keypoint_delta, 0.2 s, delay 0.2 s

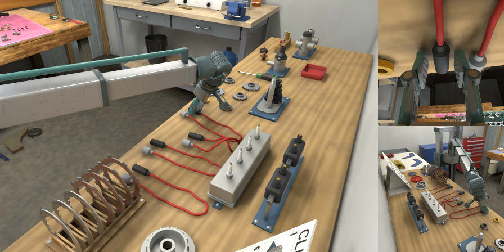R 29 568 917, -31 91 28, -68 0 -74, 35. Base. Camera 1438, 0 58 82, 100 0 0

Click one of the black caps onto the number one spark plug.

R500500500476501475523501526 B500500500
